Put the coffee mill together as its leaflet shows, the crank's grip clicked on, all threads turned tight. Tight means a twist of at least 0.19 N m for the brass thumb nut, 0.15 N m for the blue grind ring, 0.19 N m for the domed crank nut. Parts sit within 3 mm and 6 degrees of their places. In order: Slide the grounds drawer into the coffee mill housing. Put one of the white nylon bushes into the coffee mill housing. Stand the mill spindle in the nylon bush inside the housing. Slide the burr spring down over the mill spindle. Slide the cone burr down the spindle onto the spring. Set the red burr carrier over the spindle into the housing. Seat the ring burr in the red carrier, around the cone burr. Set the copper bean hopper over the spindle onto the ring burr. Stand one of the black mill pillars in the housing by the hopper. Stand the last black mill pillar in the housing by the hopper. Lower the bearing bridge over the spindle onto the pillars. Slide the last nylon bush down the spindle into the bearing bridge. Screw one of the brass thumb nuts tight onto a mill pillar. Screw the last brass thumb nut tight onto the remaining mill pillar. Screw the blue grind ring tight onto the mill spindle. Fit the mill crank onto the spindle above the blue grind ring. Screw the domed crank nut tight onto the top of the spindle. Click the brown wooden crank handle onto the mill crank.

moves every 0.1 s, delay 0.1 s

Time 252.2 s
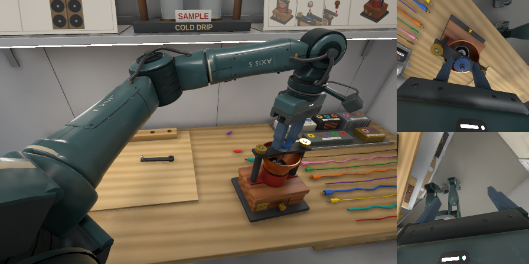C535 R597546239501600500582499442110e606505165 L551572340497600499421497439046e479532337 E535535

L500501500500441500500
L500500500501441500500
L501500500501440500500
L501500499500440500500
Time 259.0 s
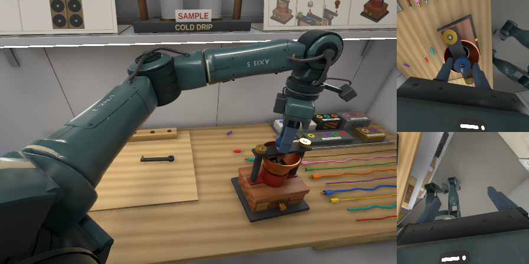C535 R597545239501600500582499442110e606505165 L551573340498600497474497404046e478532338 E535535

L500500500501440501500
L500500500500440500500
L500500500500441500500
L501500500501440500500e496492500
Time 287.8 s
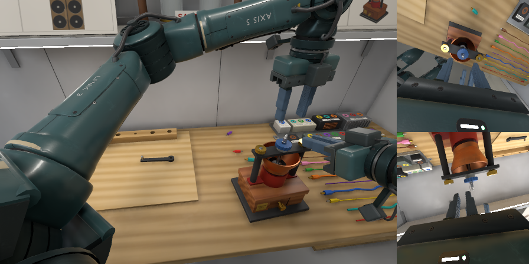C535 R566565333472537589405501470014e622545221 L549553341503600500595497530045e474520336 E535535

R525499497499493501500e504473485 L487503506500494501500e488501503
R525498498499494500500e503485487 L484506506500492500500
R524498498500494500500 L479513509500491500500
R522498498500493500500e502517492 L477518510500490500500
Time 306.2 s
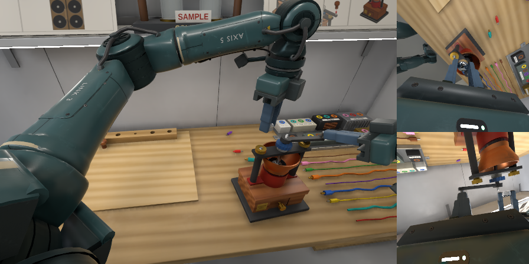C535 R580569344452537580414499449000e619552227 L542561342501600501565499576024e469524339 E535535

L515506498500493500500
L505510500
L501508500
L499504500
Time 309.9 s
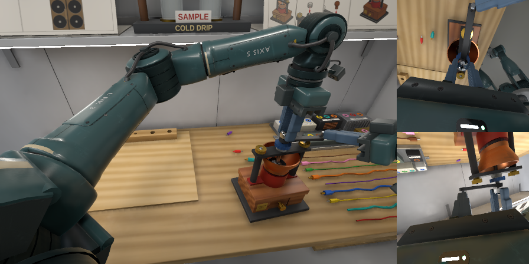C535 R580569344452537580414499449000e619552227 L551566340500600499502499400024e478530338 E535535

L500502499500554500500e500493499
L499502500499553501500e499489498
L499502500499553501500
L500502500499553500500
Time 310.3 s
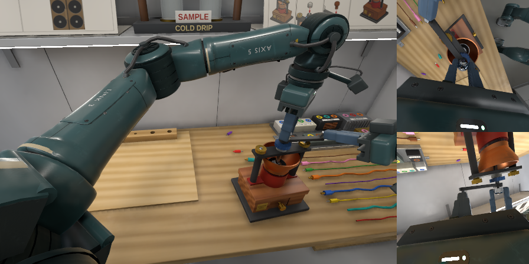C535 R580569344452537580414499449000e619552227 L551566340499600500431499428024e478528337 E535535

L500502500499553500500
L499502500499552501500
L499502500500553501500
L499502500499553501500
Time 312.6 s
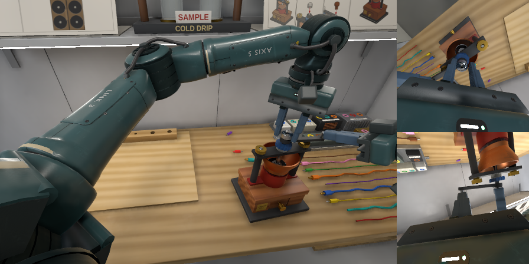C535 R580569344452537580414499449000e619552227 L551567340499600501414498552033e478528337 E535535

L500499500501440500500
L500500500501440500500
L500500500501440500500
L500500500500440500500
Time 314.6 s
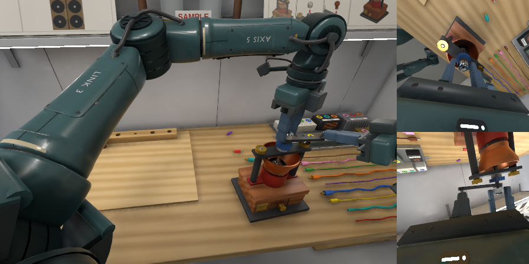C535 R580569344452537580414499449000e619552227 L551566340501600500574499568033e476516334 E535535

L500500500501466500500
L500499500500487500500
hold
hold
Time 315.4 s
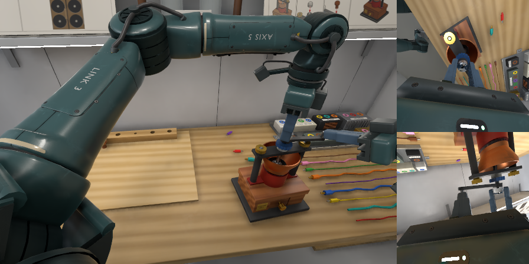C535 R580569344452537580414499449000e619551227 L551566340501600501558498581024e476515334 E535535

L500500499499555500500
L500500499500555500500
L499500499499555499500
L499500499499556500500
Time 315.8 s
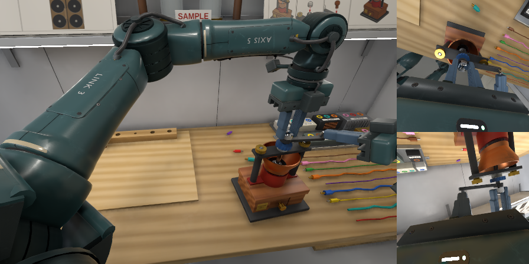C535 R580569344452537580414499449000e619551227 L551566340501600500599499514024e476519335 E535535

L500500499499556500500e501502500
L500500500499555500500
L499500500499555500500
L499500500500555500500
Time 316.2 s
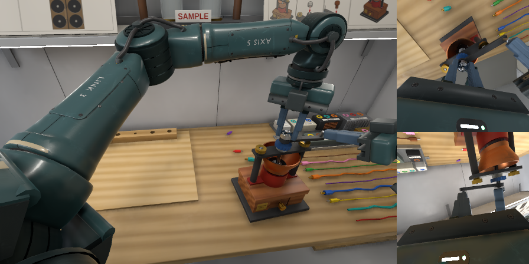C535 R580569344452537580414499449000e619552227 L551566340501600499578499438024e476520336 E535535

L499500499500555500500
L499500500499555500500
L498500500499555500500
L498500500499555500500
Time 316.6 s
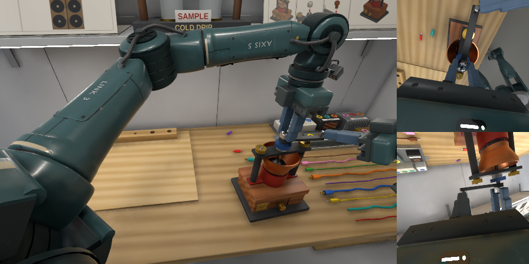C535 R580569344452537580414499449000e619552227 L551566340500600499508499400024e477523336 E535535

L498500500500556500500
L498500500500555501500
L499500501499555501500
L499500501499555501500
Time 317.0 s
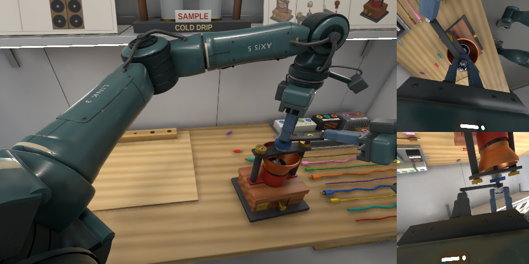C535 R580569344452537580414499449000e619552227 L551566340500600500433500426024e477525337 E535535

L499500501500555500500
L499500501500555500500
L499500501499555501500
L499500501500555501500e501500500
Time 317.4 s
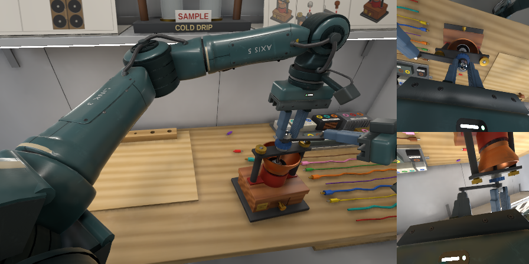C535 R580569344452537580414499449000e619552227 L551566340500600501400500499024e478527337 E535535

L499500501500555501500
L499500501500554500500
L500500501500555500500
L500500501500552501500
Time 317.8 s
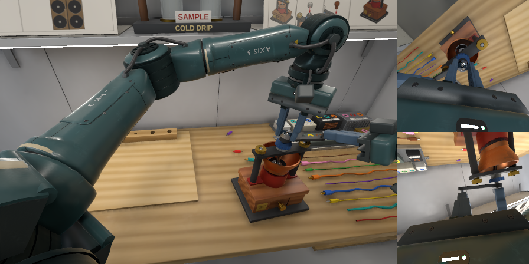C535 R580569344452537580414499449000e619552227 L551567340500600501430500572024e477528337 E535535

L500500500500533501500
L500500500
L500500500501502500500
hold
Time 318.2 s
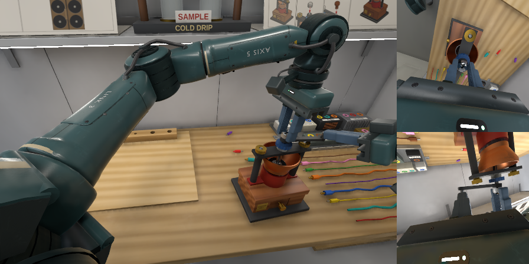C535 R580569344452537580414499449000e619552227 L551567340500600501473499596024e478529337 E535535

hold
L500500500500475500510
L500500500501451501509
L500500500501441501500
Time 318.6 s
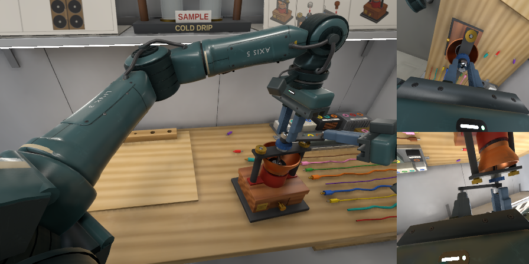C535 R580569344452537580414499449000e619552227 L551567340500600501460499592027e478529337 E535535

L500500500501442500500e500494499
L500500500500441500500
L500499500500441500500
L500500500500441500500
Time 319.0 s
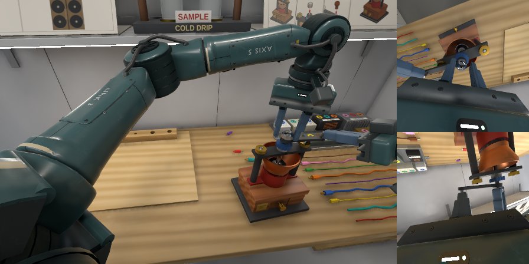C535 R580569344452537580414499449000e619552227 L551567340499600501404499528033e478527337 E535535

L500500500501440500500
L500500500501440501500
L500500499500441501500
L500500500500441500500e498494499
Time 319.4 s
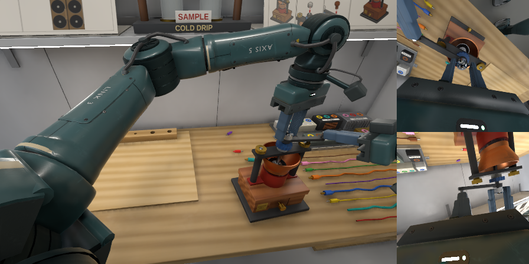C535 R580569344452537580414499449000e619552227 L551567340498600500417499444033e478526337 E535535

L500500500501441500500
L500500500501440500500
L500500499500441500500
L500500500500441500500
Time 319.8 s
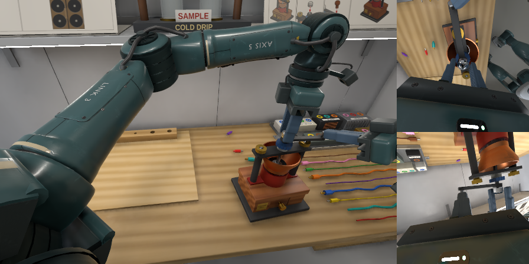C535 R580569344452537580414499449000e619551227 L551566340499600499490499401033e477523336 E535535

L500500500501441501500
L500500500501440501500
L500500500500441500500
L500500501500441500500e497491498
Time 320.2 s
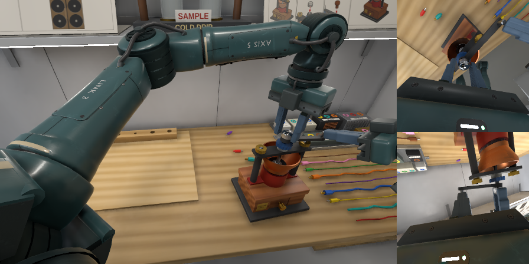C535 R580569344452537580414499449000e619551227 L551566340500600499571499429033e477522336 E535535

L500500501501440501500
L501499500501441501500
L500500500500441500500
L500500500500440500500
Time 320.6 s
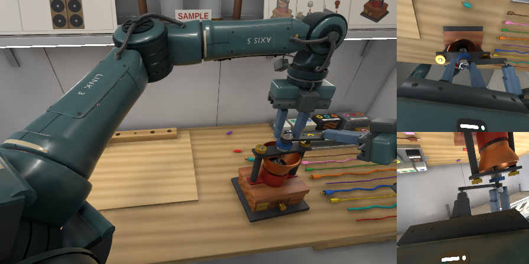C535 R580569344452537580414499449000e619551227 L551566340501600500600499508033e476518335 E535535

L500500500501440500500
L500500500501441501500
L500500500500445501500
L500500500500465500500
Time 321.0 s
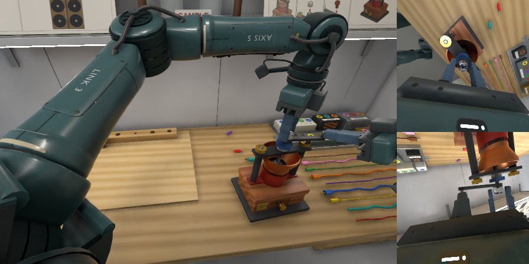C535 R580569344452537580414499449000e619551227 L551566340501600501548499588033e476515334 E535535

L500500500500487500500
hold
hold
L500500500500523500467
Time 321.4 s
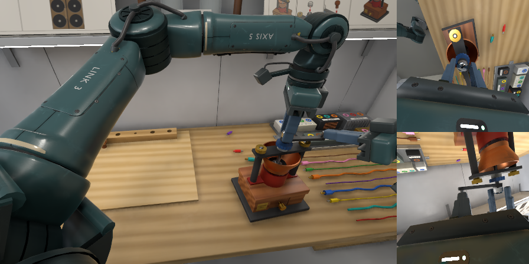C535 R580569344452537580414499449000e619551227 L551566340501600501528499596033e476514334 E535535

L500500500500546500500
L500501500499555499500
L500501500499555499500
L500501499500555500500
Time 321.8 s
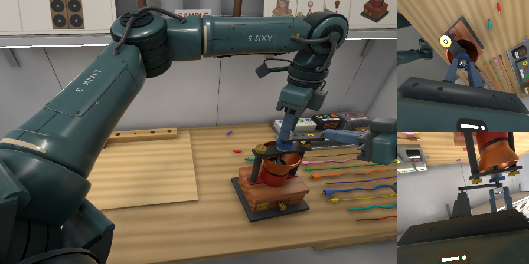C535 R580569344452537580414499449000e619551227 L551566341501600500573499569024e476517335 E535535

L500501499500555500500
L500501499499555500500e500504501
L499501500499556500500
L499501499499555500500
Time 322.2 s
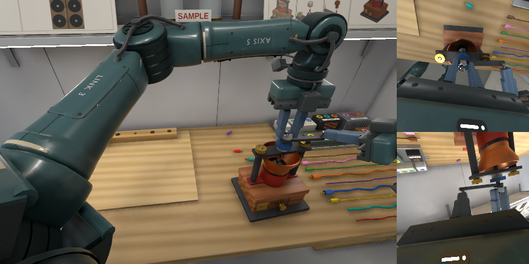C535 R580569344452537580414499449000e619551227 L551566340502600500600498494024e476519335 E535535

L499501500499555500500
L499501500500555500500
L499501500500556500500
L499501500499555500500
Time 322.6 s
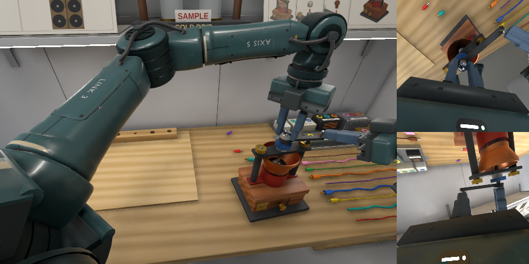C535 R580569344452537580414499449000e619551227 L551566340501600499564499423024e476522336 E535535

L499501500499554500500
L498501500499555500500
L498501500499556500500
L498501500499556500500
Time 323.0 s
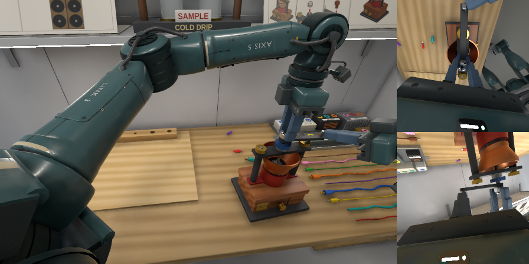C535 R580569344452537580414499449000e619551227 L551566340500600499488499401024e477524337 E535535

L499501500500555501500e501502500
L499501501500555501500
L499501501499555501500
L499501501499554500500
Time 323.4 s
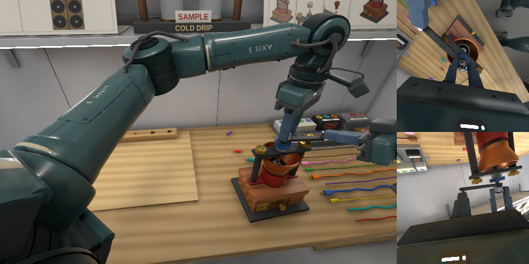C535 R580569344452537580414499449000e619552227 L551567340499600500419499442024e478526337 E535535

L499501501499555500500
L499501501499555501500
L499501501500555501500
L500501501500555500500
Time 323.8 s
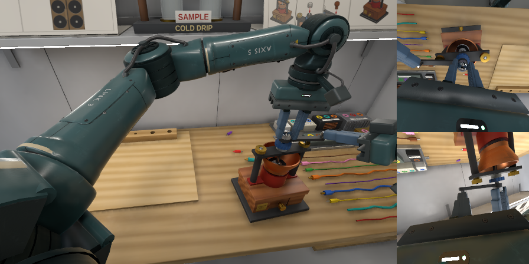C535 R580569344452537580414499449000e619552227 L551567340499600500402499519024e478528337 E535535

L500501501500555500500
L500501501500555500500
L500501501500552500500e499499500
L500501500500532500500
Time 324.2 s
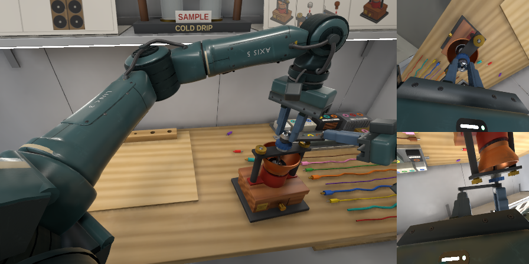C535 R580569344452537580414499449000e619552227 L551567340500600501446499584024e478529338 E535535

L500501500501512501500
hold
hold
hold
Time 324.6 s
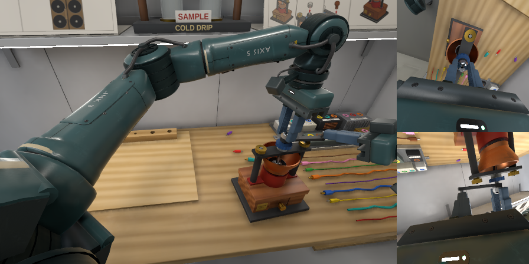C535 R580569344452537580414499449000e619552227 L551567340500600501473499596024e478528337 E535535

L500501501500475500510
L500501501501451501509
L500501500501441501500
L500499499501440500500
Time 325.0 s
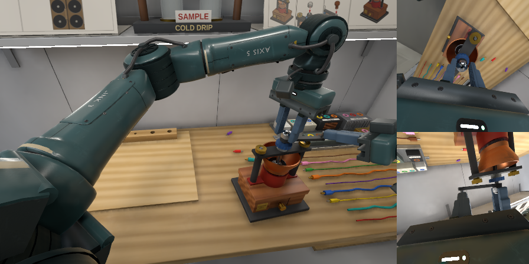C535 R580569344452537580414499449000e619552227 L551567341500600501442499582033e478528337 E535535

L500499499500441500500
L500500500500440500500
L500500500501440500500
L500500500501441500500
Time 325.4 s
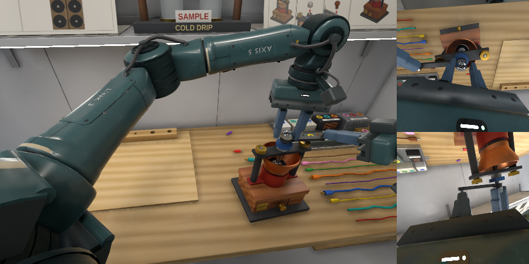C535 R580569344452537580414499449000e619552227 L551567340499600500400499506033e478527337 E535535

L500500500500441500500e500494499
L500500500500441501500
L500499500500441501500
L501500499501441500500
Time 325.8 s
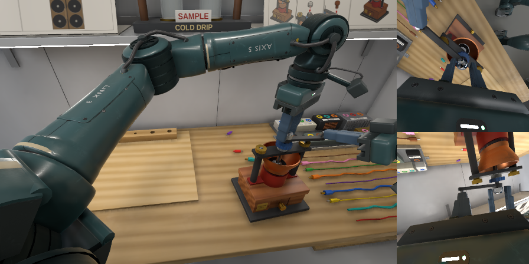C535 R580569344452537580414499449000e619552227 L551567340499600499431499427033e478525337 E535535

L500500500501441500500
L500500500500441500500
L500500500500440500500
L500500500501440500500
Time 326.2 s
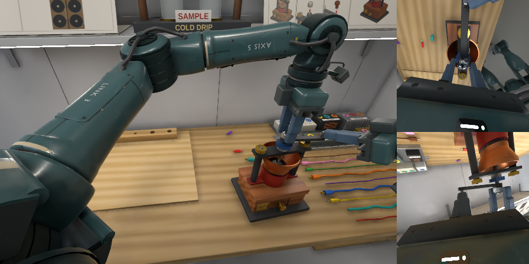C535 R580569344452537580414499449000e619551227 L551567340500600498511498401033e477524337 E535535

L500499500501440501500e498491498
L500500500500441501500
L501500500500441500500
L500500500501441500500
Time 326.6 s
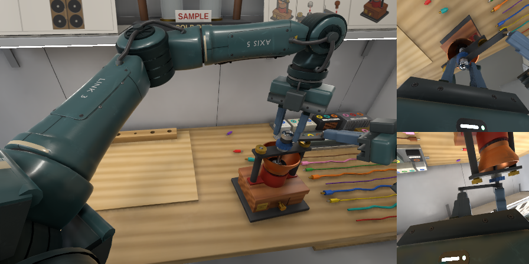C535 R580569344452537580414499449000e619552227 L551566340501600499584499446033e476521336 E535535

L500499501501441501500
L500500500500441501500
L500500500500441500500
L500500500501440500500
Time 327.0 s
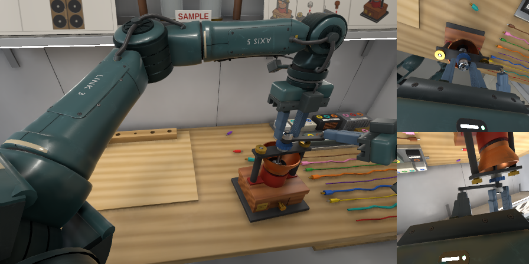C535 R580569344452537580414499449000e619552227 L551567340501600500591499541033e476518335 E535535

L500500500501441500500e500489496
L500500500500446501500
L500499500500465500500
hold
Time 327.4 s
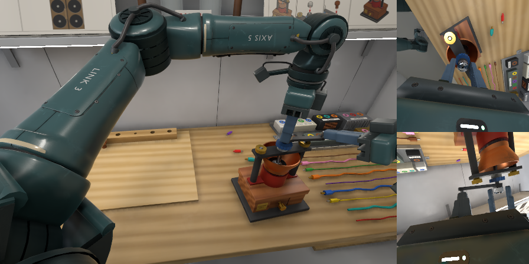C535 R580569344452537580414499449000e619552227 L551566340501600501533499594033e476514334 E535535

L499500500500498500500
hold
L500500500
L500500500500504500467
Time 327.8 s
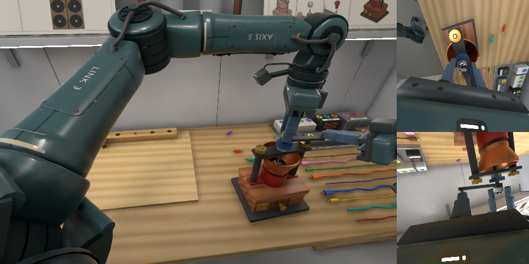C535 R580569344452537580414499449000e619552227 L551566340501600501528499596033e476514334 E535535

L500500500500523500500
L500500500499543500500
L500500500499553500500
L500500499500555500500
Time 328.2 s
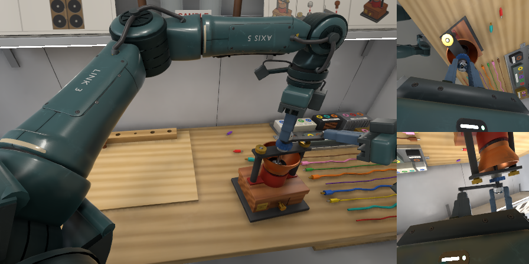C535 R580569344452537580414499449000e619552227 L551566341501600501566499576024e476516334 E535535

L500500499500555500500
L500500499499555500500
L500500499499555500500
L499500499499556500500
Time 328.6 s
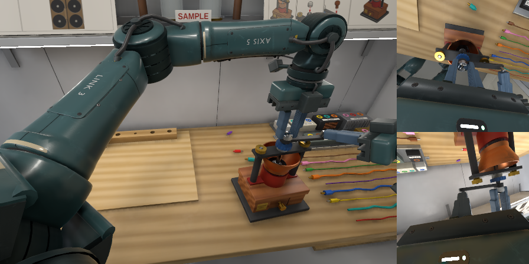C535 R580569344452537580414499449000e619551227 L551566340501600500600498504024e476519335 E535535

L499500499499555500500
L499500499499555500500
L499500499499555500500
L499500499499555500500e502502500
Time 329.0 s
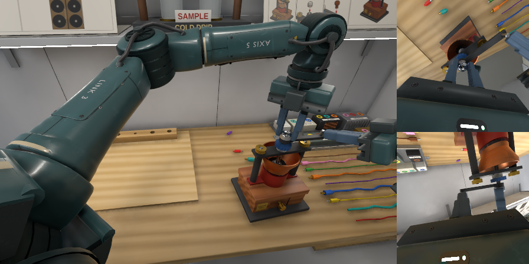C535 R580569344452537580414499449000e619552227 L551566340501600499563499423024e476523336 E535535

L498500500499554500500
L498500500499555501500
L498501500499555501500
L498501500500556500500
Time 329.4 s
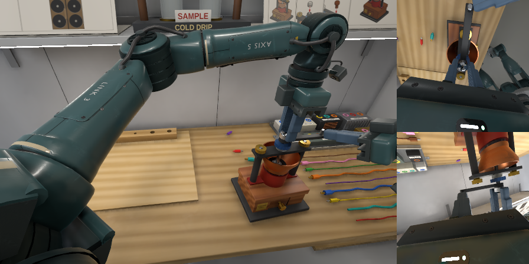C535 R580569344452537580414499449000e619551227 L551566340500600499498499400024e477523336 E535535

L498501500500555500500
L498501501499555501500
L498501501499555501500
L498501501500555501500
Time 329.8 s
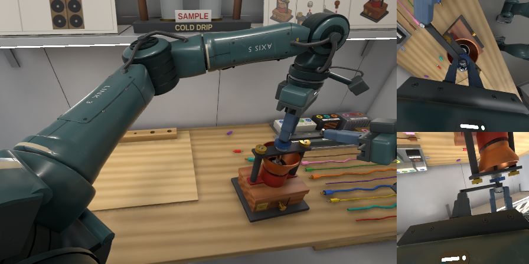C535 R580569344452537580414499449000e619551227 L551566340499600499425499433024e478525337 E535535

L499501501500555501500
L499501501499555501500
L499501502499555501500
L499501502500555501500e500500500
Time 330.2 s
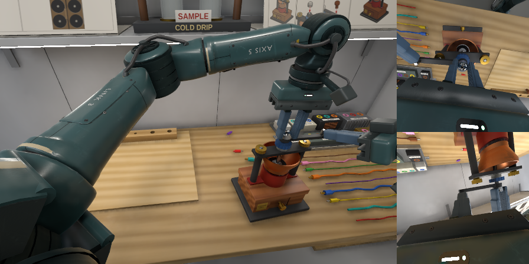C535 R580569344452537580414499449000e619551227 L551566340499600500400499508024e478527337 E535535

L499501501500555500500
L499501501500556500500
L500501501500555501500
L500501501500551501500
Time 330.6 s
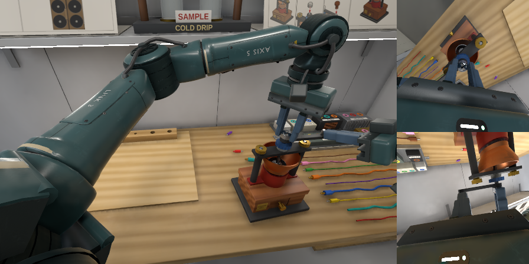C535 R580569344452537580414499449000e619552227 L551567340500600501438499578024e478528337 E535535

L500501501500533500500
hold
hold
hold
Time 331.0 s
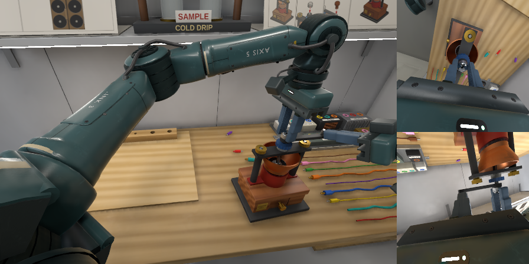C535 R580569344452537580414499449000e619552227 L551567340500600501473499596024e478529338 E535535

L500500500501476501510
L500500500501451501509
L500500500501441500500
L500500500501441500500
